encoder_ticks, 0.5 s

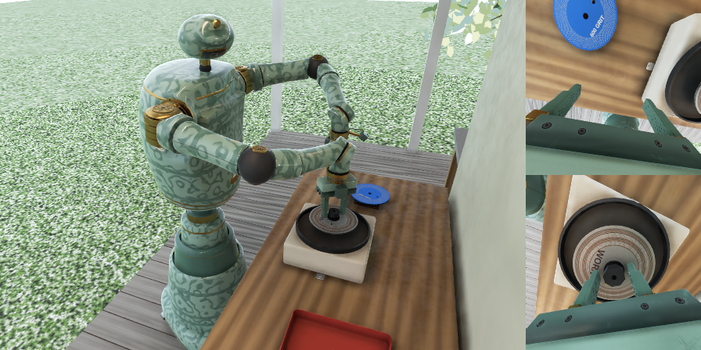R joints 91 17 -96 78 116 -97 146, 527 -65 153, 0 1 -100, 81 59 0, 48. L joints 108 37 -115 103 -109 84 -141, 477 181 174, 0 0 -100, 0 -100 0, 110. Torso joints 338. Base. Camera 682 -1038 837, -33 80 -50, 93 37 0
3088,2239,953,2940,3370,941,3706,48,3272,2471,741,3215,803,2998,440,110,338,0,0,2048

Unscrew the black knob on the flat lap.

3085,2239,957,2937,3369,938,3684,0,3272,2471,741,3214,803,2998,440,110,338,0,0,2048
